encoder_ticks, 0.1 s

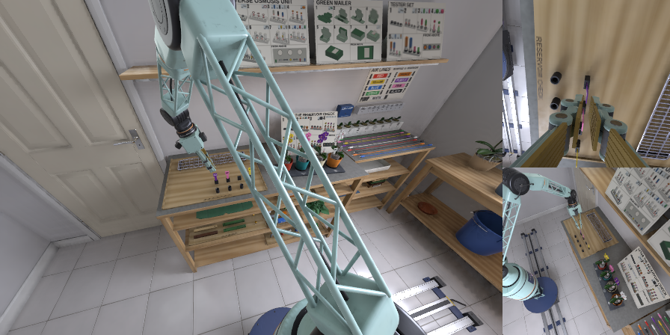R joints -23 44 92 -20 53 127, 806 234 140, 0 -30 -95, 100 0 0, 11. Torso joints 155. Camera 63 190 744, 74 -18 -65, -24 -97 0
1782,2550,3091,1817,2653,3495,11,155

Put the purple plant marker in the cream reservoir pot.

1779,2551,3089,1826,2647,3492,11,155
